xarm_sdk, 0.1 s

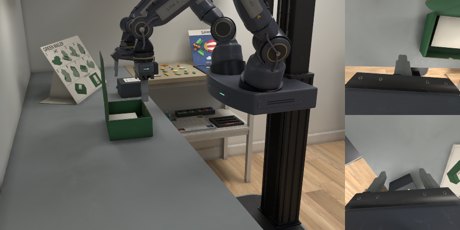R 486 -327 134, 11 -2 -99, 93 -35 11, 82. L 520 209 178, 0 0 -100, -7 -100 0, 0. Base. Camera 776 1383 530, -27 -91 -33, -96 29 -2
right.set_servo_cartesian([486.0, -326.9, 133.6, 173.4, -1.1, 69.3])
right.set_gripper_position(637)
left.set_servo_cartesian([520.1, 208.9, 177.8, 180.0, 0.2, -4.1])
left.set_gripper_position(0)
base.move(0.0, 0.0, 0.0)

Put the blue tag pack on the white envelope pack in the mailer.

right.set_servo_cartesian([479.9, -383.5, 131.8, 174.6, -1.2, 66.8])
left.set_servo_cartesian([520.1, 209.0, 177.8, 180.0, 0.2, -4.1])
left.set_gripper_position(13)
